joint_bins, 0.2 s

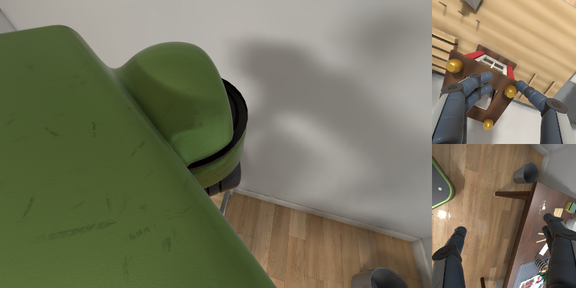R joints 21 -21 111 0 -105 -1, 339 -316 111, 40 -15 -90, 85 -31 43, 126, tips 0 -75 146, 12 74 147, -12 74 147. L joints 88 26 77 -36 -88 -112, 38 788 233, 3 0 -100, -93 36 -3, 39, tips 0 29 145, 12 -27 146, -12 -27 147. Torso joints 842. Base. Head 68 55. Camera 58 71 998, 22 53 -82, 93 -38 0

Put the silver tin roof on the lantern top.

128 128 128 128 128 128 255 128 128 128 128 128 128 128 128 128 124 104 156 127 123 129 86 128 128 128 128 127 128 128 127 128 128 128 128 128 128 128
